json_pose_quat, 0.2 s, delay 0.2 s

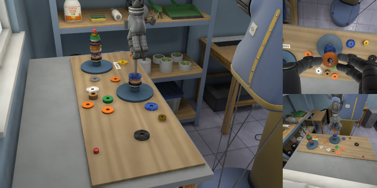R 614 -135 196, 0 1 -100, -19 98 1, 38, tips 0 -31 159, 15 29 160, -15 29 160. Base. Camera 732 974 668, -11 -85 -51, -99 12 2
{"arm": {"position": [0.614, -0.135, 0.196], "rotation": [0.001, -0.096, 0.995, 0.003], "gripper": 0.038, "thumb": [0.000, -0.031, 0.159], "index": [0.015, 0.029, 0.160], "middle": [-0.015, 0.029, 0.160]}, "base": [0.000, 0.000, 0.000]}

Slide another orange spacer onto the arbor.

{"arm": {"position": [0.614, -0.135, 0.145], "rotation": [0.002, -0.095, 0.995, 0.004], "gripper": 0.023, "thumb": [0.000, -0.020, 0.154], "index": [0.015, 0.021, 0.157], "middle": [-0.015, 0.020, 0.156]}}
